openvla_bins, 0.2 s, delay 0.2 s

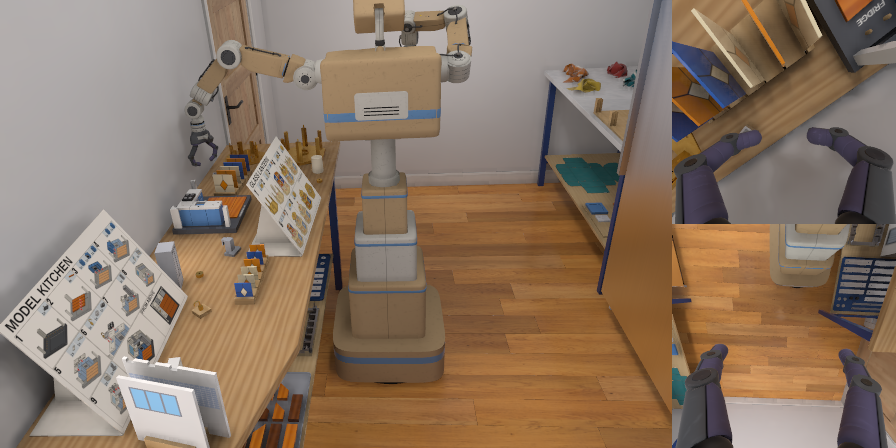R 331 -592 2429, 7 87 48, -99 2 10, 126, tips 0 -74 146, 0 74 147. L -544 -252 2269, 7 87 49, -65 41 -64, 47, tips 0 32 130, 0 -31 130. Base. Camera 959, -7 -87 -49

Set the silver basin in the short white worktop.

128 128 128 128 128 128 255 128 128 128 128 128 128 130 129 158 123 82 102 94 128 128 128 128 128 128 128 128 128
